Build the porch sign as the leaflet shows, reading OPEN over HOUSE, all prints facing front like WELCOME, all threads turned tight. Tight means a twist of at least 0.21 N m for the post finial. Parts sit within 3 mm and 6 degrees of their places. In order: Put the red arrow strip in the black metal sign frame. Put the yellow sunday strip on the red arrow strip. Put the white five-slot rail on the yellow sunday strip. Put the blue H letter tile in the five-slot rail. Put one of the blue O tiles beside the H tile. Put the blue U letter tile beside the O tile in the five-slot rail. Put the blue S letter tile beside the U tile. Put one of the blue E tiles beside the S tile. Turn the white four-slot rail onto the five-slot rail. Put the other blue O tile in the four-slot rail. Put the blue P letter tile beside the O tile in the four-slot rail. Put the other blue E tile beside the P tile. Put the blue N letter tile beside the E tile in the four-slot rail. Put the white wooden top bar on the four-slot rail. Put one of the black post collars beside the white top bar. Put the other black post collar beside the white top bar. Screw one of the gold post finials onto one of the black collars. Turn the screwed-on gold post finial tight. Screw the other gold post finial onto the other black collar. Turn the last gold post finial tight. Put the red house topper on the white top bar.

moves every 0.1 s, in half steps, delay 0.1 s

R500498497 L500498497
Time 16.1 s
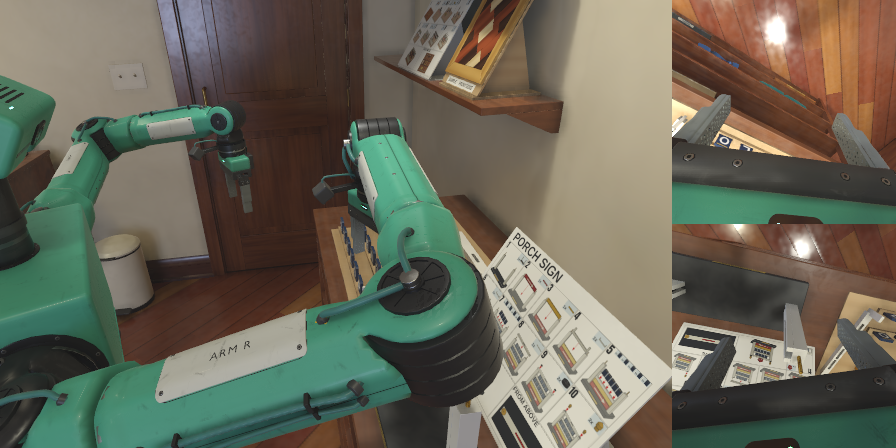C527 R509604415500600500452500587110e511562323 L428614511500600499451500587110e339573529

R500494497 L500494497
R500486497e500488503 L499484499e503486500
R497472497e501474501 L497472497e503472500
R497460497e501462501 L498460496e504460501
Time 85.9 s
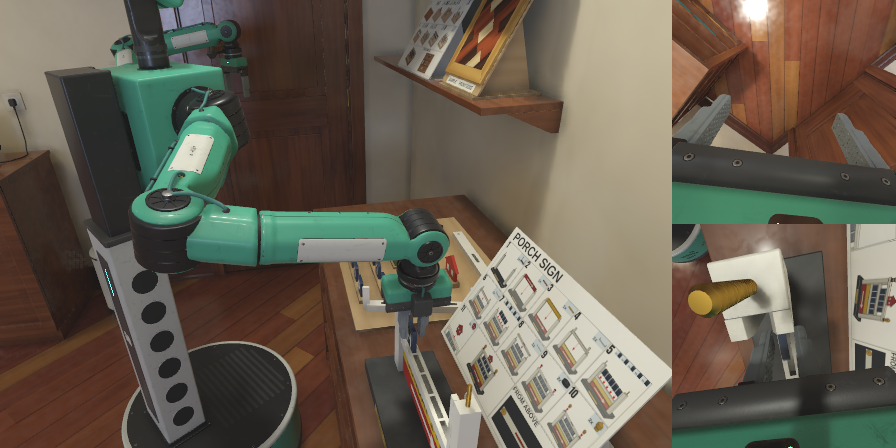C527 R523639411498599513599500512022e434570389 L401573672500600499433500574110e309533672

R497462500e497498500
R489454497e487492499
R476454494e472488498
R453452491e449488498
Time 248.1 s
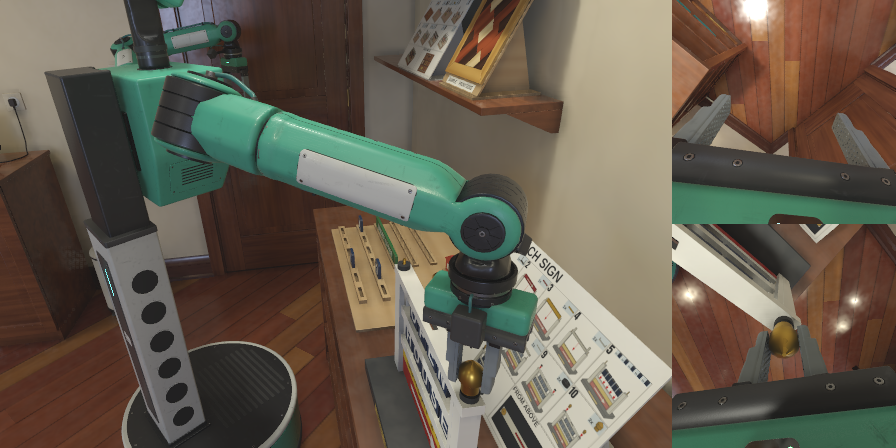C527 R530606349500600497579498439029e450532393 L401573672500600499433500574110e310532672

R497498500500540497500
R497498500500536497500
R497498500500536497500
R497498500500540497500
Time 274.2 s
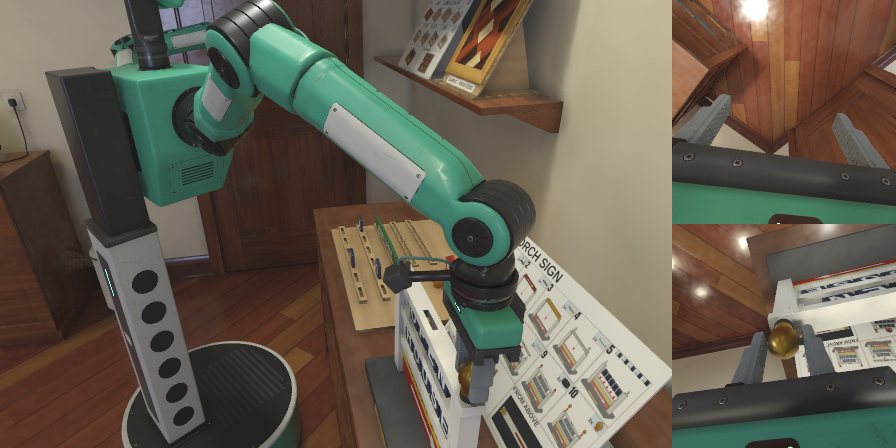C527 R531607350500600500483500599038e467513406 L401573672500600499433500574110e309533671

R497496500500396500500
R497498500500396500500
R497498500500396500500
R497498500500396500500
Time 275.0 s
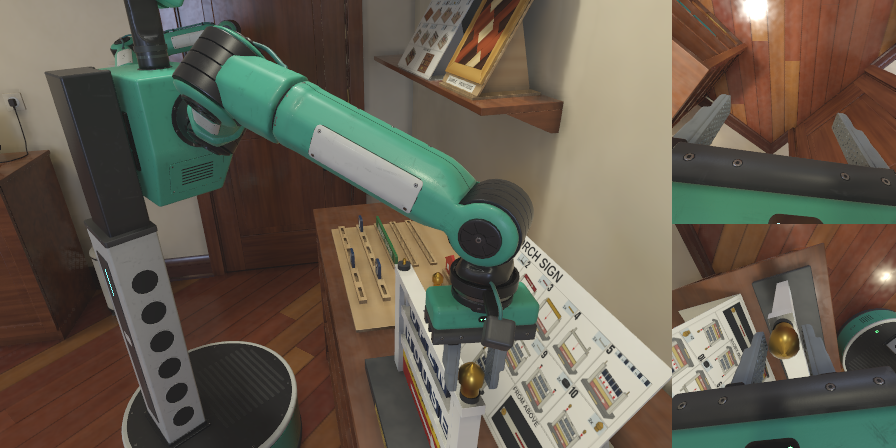C527 R531607350500600500401500488038e458521399 L401573672500600499433500574110e309533671

R499498501499396499500
R497498500499396499500e481522488
R497496500500396500500
R497496500500396500500
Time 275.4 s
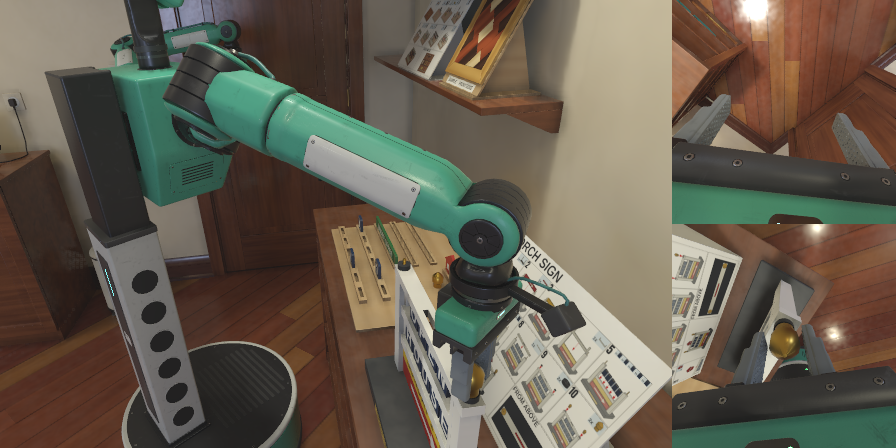C527 R531607350500600500436500423038e455525396 L401573672500600499433500574110e309533671

R497498500500396500500
R497498500500396500500
R497498500500396500500
R497498500500396500500e488522492
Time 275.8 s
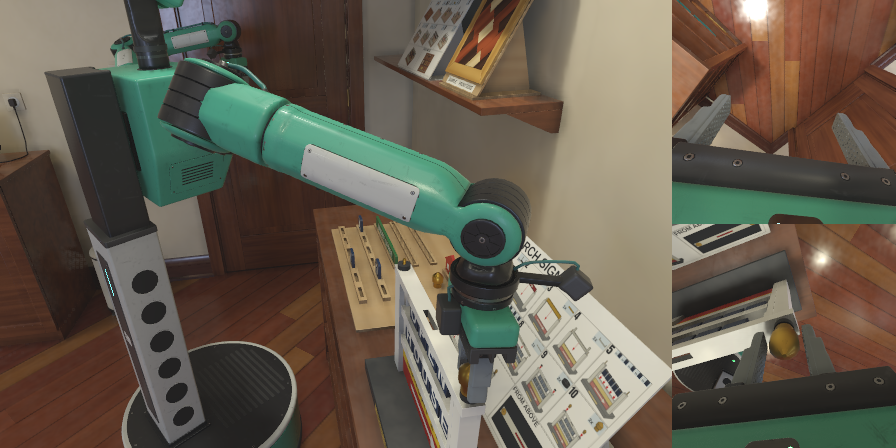C527 R531607350500600499507499400038e452529394 L401573672500600499433500574110e310533672

R497498500501396499500
R497498500500396500500
R497498500500396500500
R497498500500396500500
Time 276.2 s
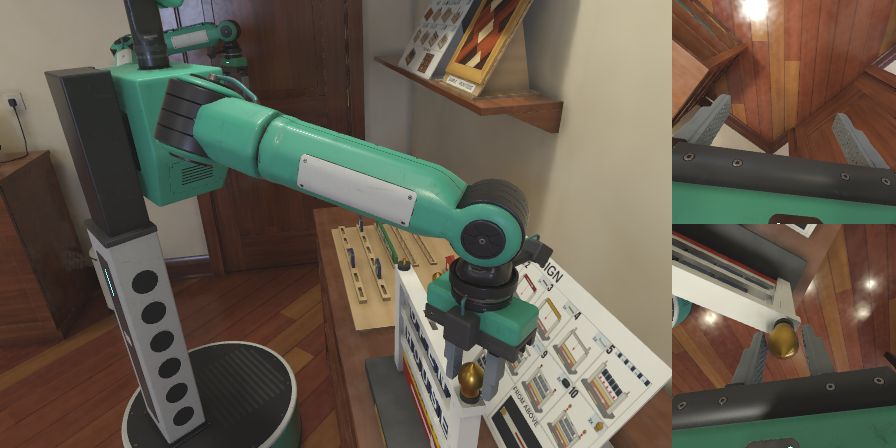C527 R531607350500600499574499433038e450533393 L401573672500600499433500574110e309532671

R497498500500396500500e496522493
R497498500500402500500
R497498500500414500500
R497496500500440500500
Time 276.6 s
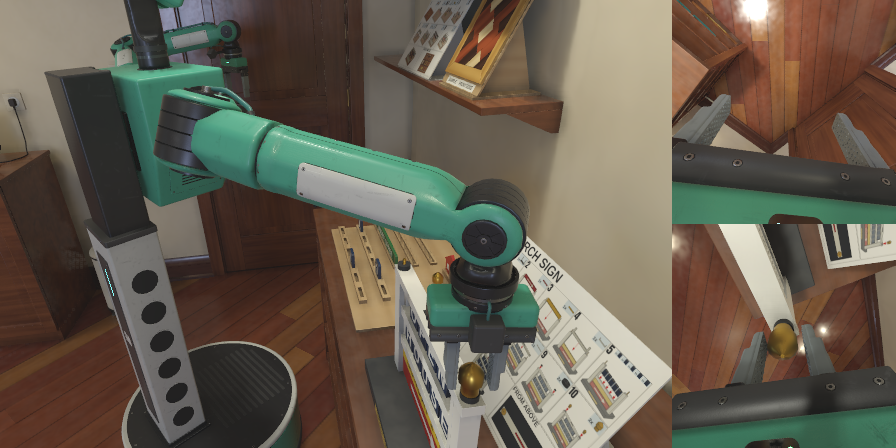C527 R531607350500600500600500499038e449537392 L401573672500600499433500574110e310533672

R497496500500472500500
hold
hold
R497498500500500500462
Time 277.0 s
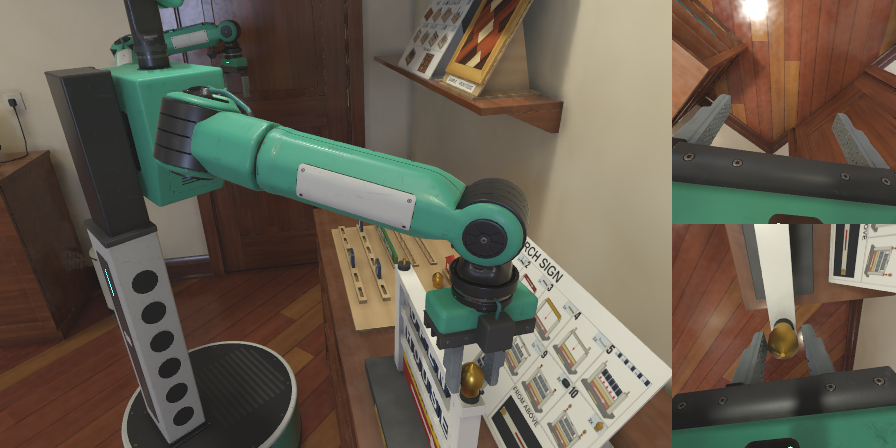C527 R531607350500600500598500519038e449538392 L401573672500600499433500574110e310533672

hold
hold
hold
R499498501500516500500
R499498501500544500500
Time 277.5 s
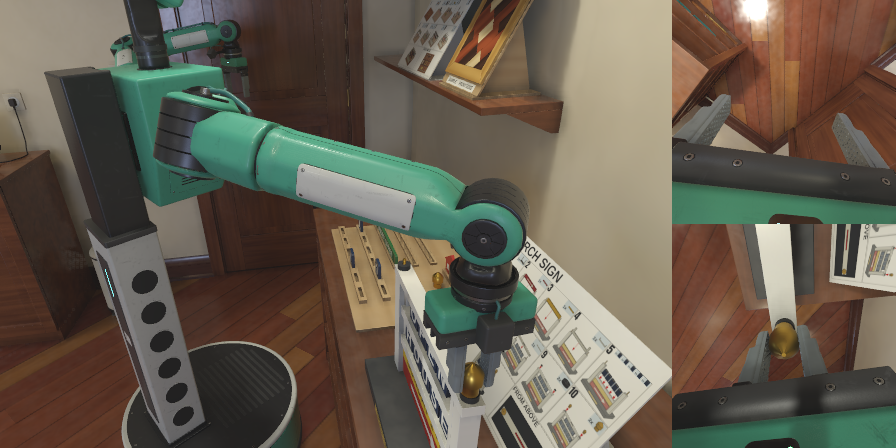C527 R530607350500600500598500519029e449537392 L401573672500600499433500574110e310533672

R499498501500572500500e501496501
R499498501500590500500
R499498501500600500500
R499498501500604500500
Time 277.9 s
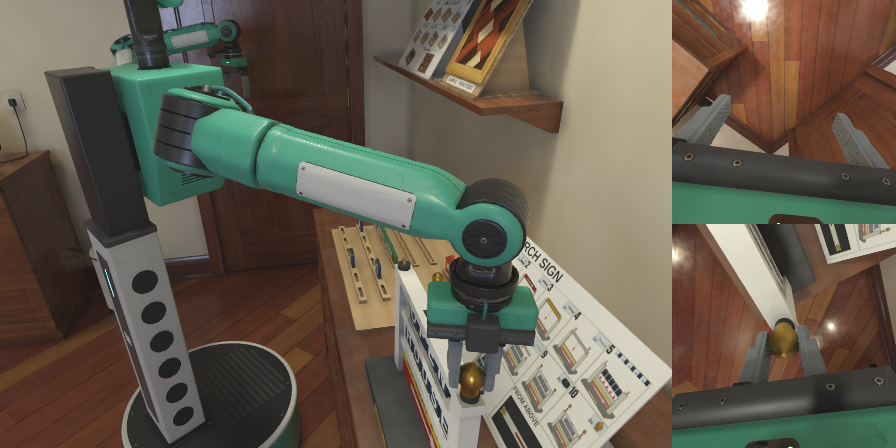C527 R530607350500600500596500473029e449536392 L401573672500600499433500574110e310532672

R499498501500604500500
R499498501500604500500
R499498501500604500500e506486506
R499498501500604500500
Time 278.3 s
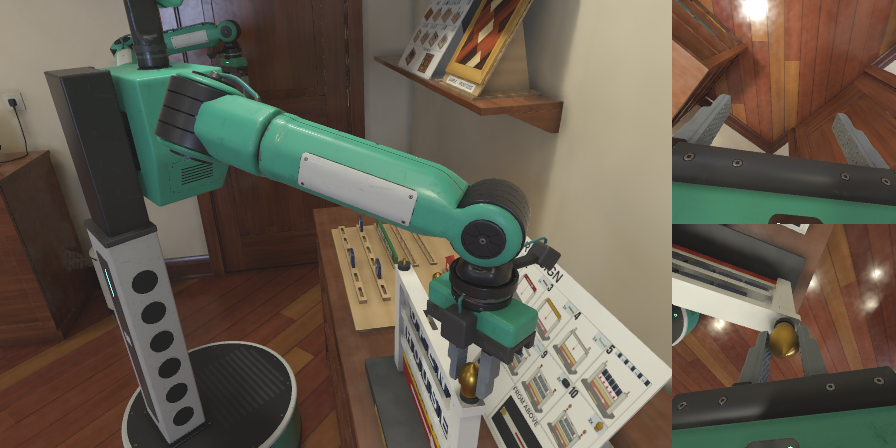C527 R530607350500600500551500414029e451532393 L401573672500600499433500574110e310532672

R499498501500602500500
R499498501500602500500
R499498501500604500500e510484507
R499498501500604500500
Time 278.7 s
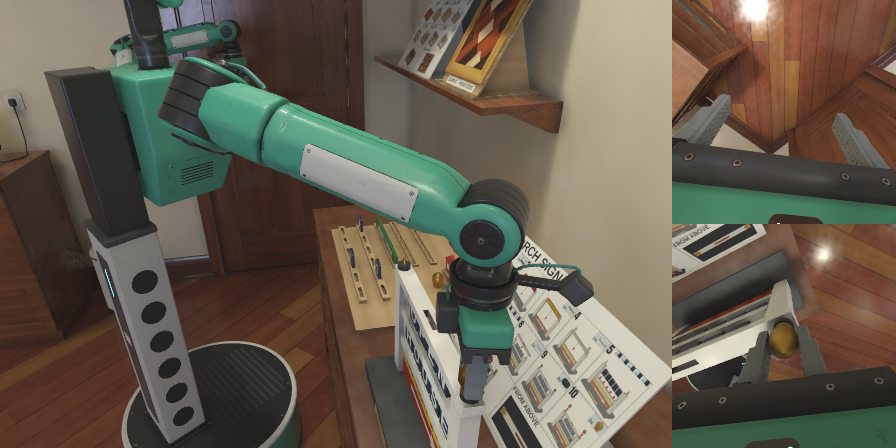C527 R530607350500600500479500402029e453528395 L401573672500600499433500574110e310533672

R497498500500604500500
R499500501500604500500
R499500501500604500500e513482510
R499500501500604500500
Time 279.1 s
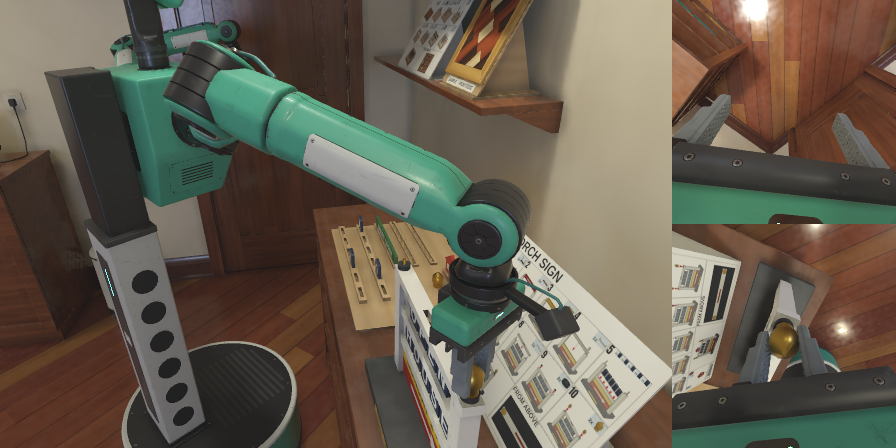C527 R531607350500600500417500444029e455524397 L401573672500600499433500574110e310533672

R499500501500604500500
R497500500500602500500
R499500501500602500500e520484511
R499500501500604500500
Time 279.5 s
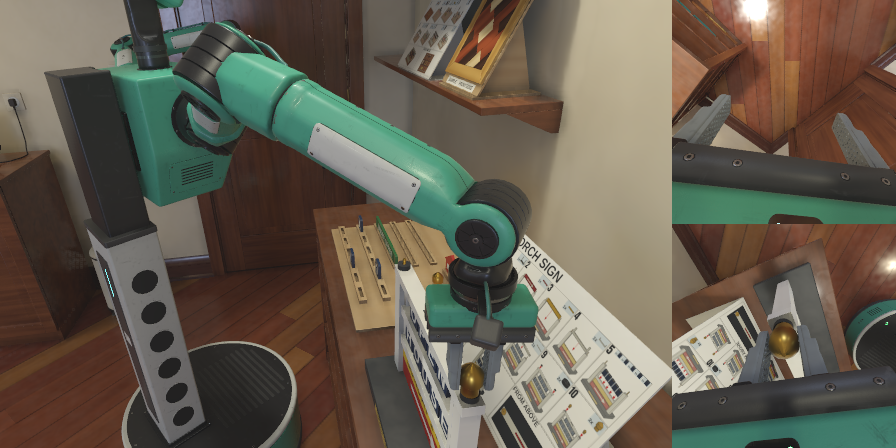C527 R531607350501600500401501516029e459520399 L401573672500600499433500574110e310533672

R499500501501598501500
R497500500501584501500
R497500500500568500500e513490510
R497500500500554500500
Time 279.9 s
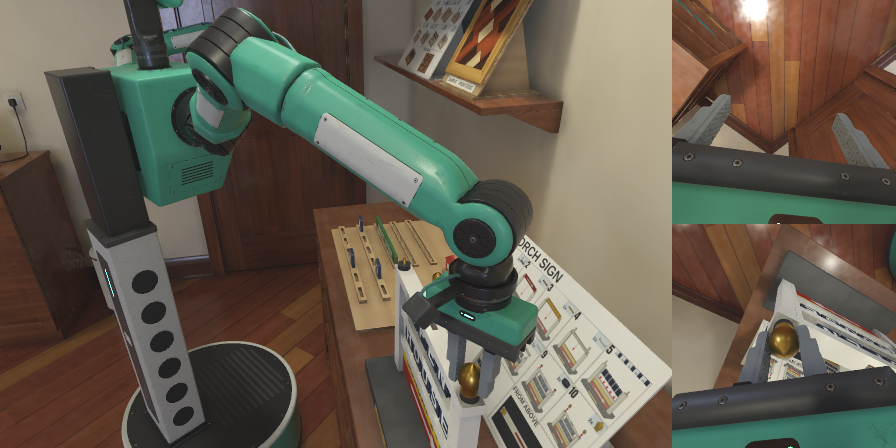C527 R531607350501600500434501576029e463516402 L401573672500600499433500574110e310533672

R497500500500546500500
R497500500501544501500
R499500501501544501500
R499500501500542500500
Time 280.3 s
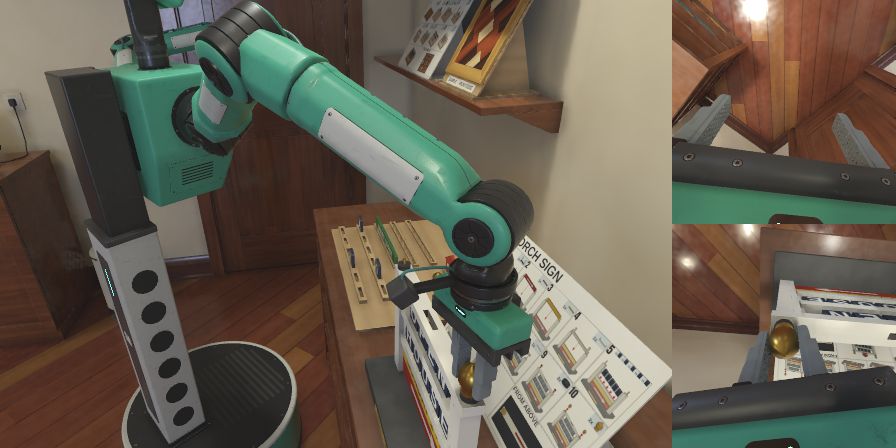C527 R531607350501600500466501594029e465515404 L401573672500600499433500574110e309533671

R499500501500542500500e507496504
R497500500500544500500
R497500500500544500500
R497500500500544500500
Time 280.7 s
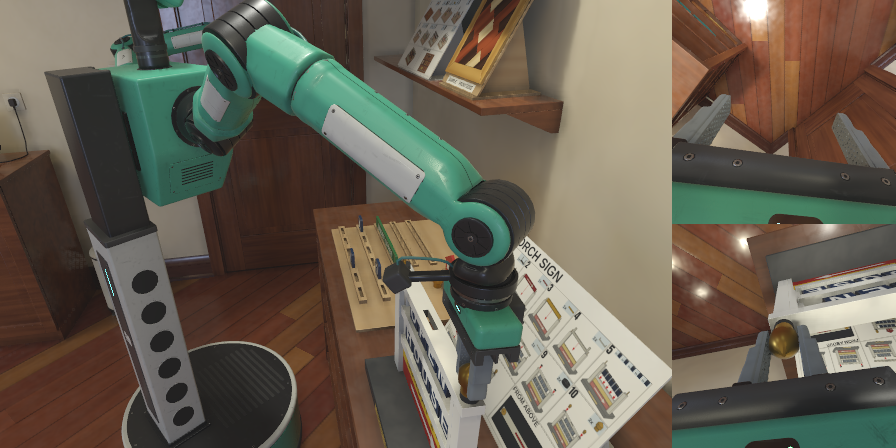C527 R531607350500600500496500600029e467513405 L401573672500600499433500574110e310532672

R497498500500536500500
hold
R496498502500506500500
hold
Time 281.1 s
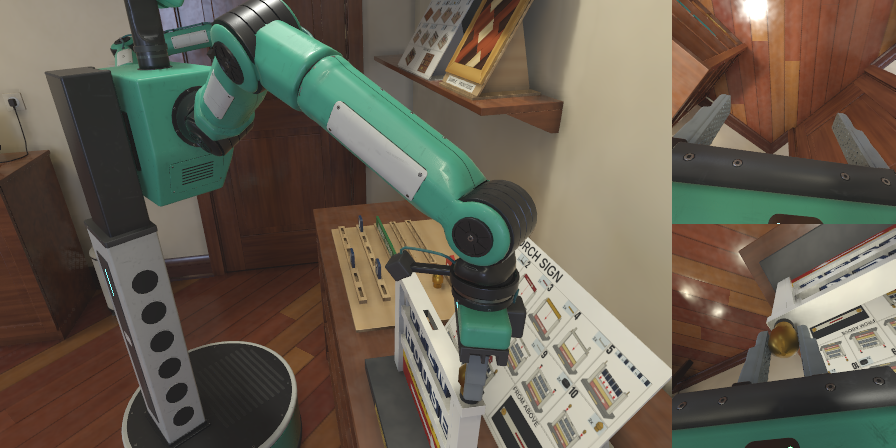C527 R531607350500600499518501598029e469512407 L401573672500600499433500574110e309532671

hold
R497498500
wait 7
R497498500500500500510
R497498500500500500509
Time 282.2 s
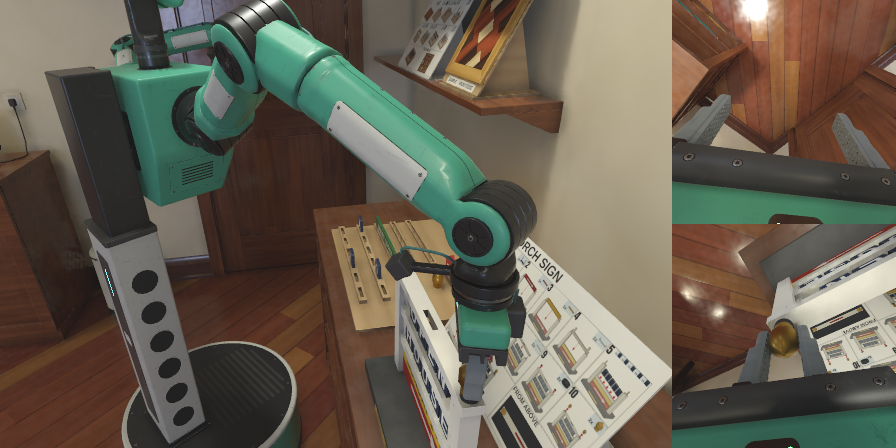C527 R531607350500600499519501598029e469512407 L401573672500600499433500574110e309532671

hold
hold
R497498500500496500500
R497498500500484500500
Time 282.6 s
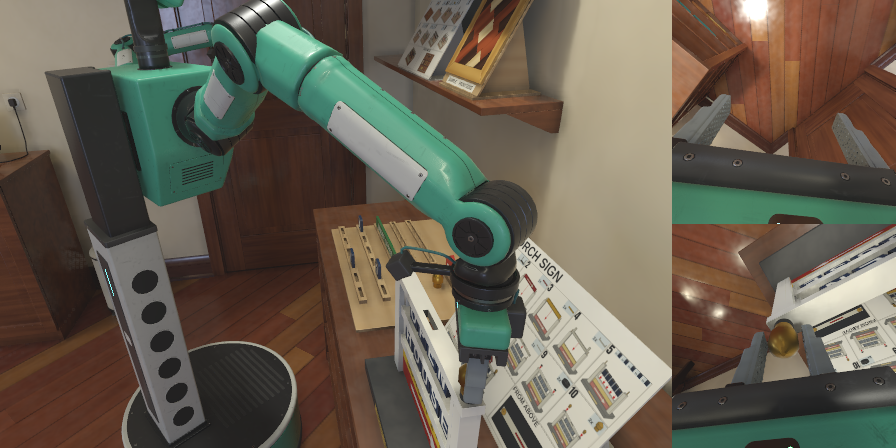C527 R531607350500600499519501598038e469512407 L401573672500600499433500574110e309532671

R497498500501472499500
R497498500501466499500
R496498502500468500500
R496496502500480500500
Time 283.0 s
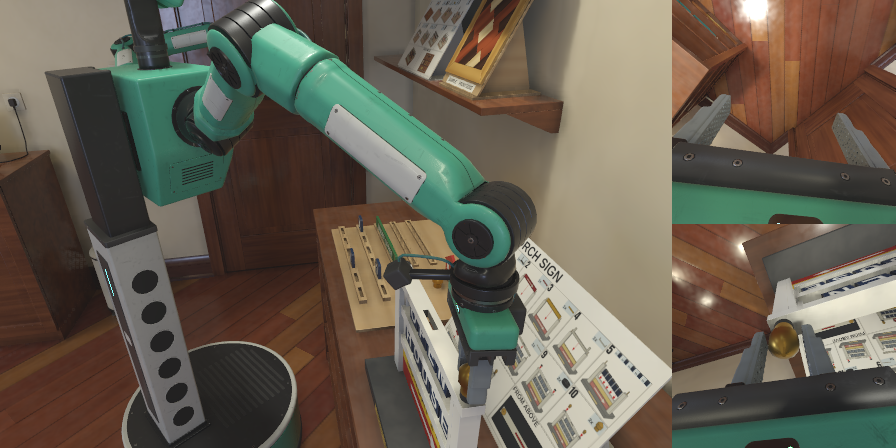C527 R531607350500600500499500600038e468513406 L401573672500600499433500574110e309532671

R497496500
hold
R497498500500500500462
hold
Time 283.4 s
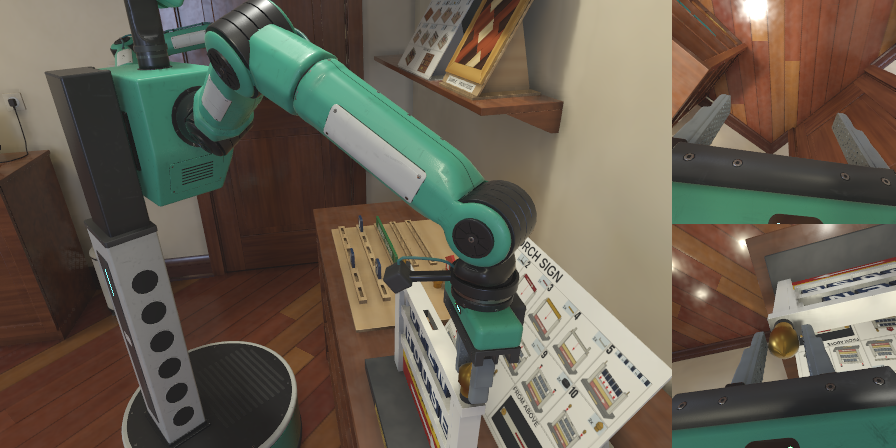C527 R531607350500600500493500600037e467513406 L401573672500600499433500574110e309532671

hold
hold
R497498500500504500500
R497498500500516500500
R497498500500528500500
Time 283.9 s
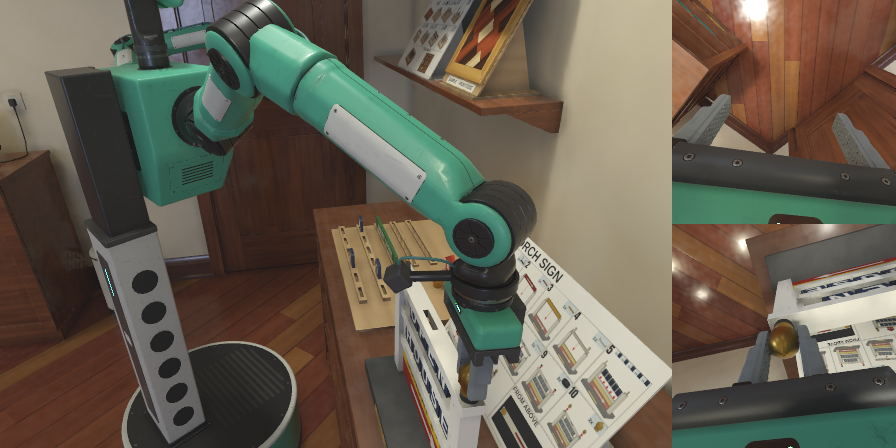C527 R531607350500600500495500600029e467513406 L401573672500600499433500574110e309532671

R497498500500534500500
R497498500500534500500
R497498500500522500500
hold
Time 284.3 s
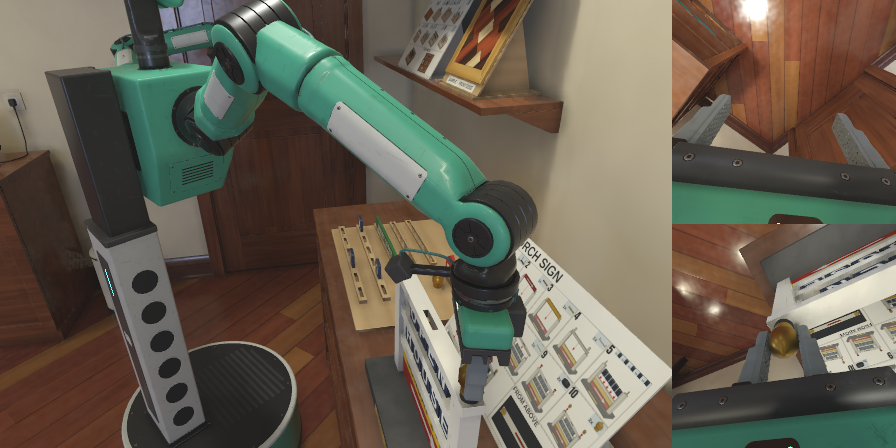C527 R531607350500600500516500599029e469513407 L401573672500600499433500574110e309532671

hold
R496498502500502500515
hold
R497498500
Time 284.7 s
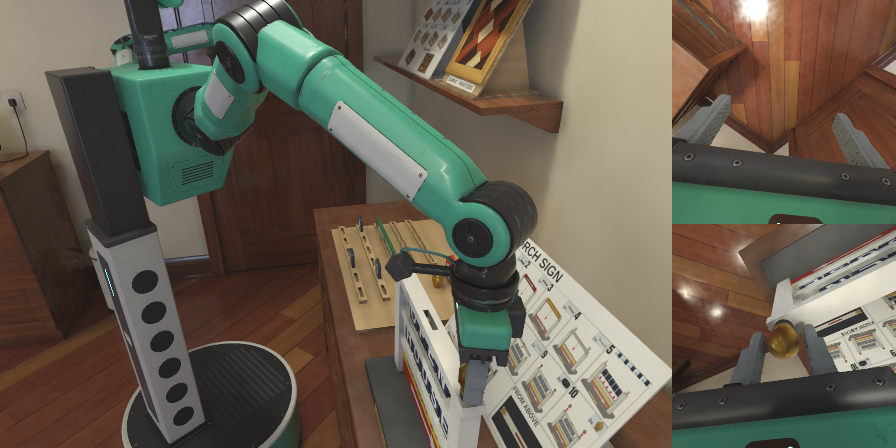C527 R531607350500600500517500598044e470512407 L401573672500600499433500574110e309532671

hold
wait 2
R497498500499494499500
R497498500499486499500
R497496500500478500500
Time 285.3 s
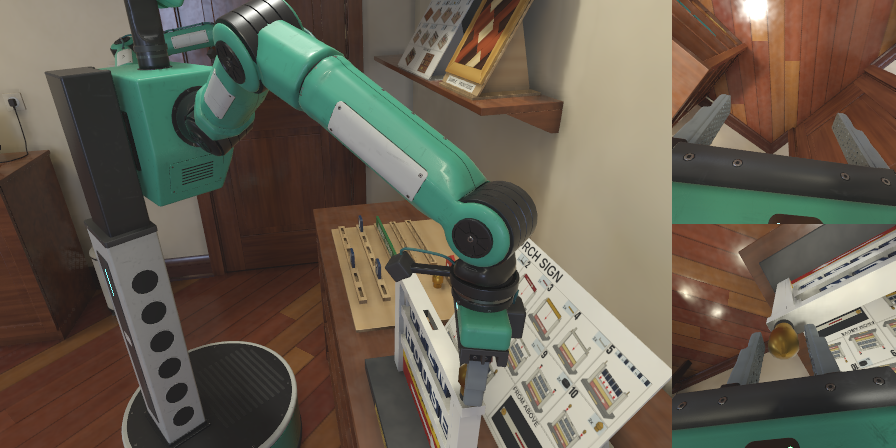C527 R531607350500600500516500599044e469512407 L401573672500600499433500574110e309532671

R497496500500472500500
R497498500501466499500e486508489
R497498500501464499500
R497498500500462500500
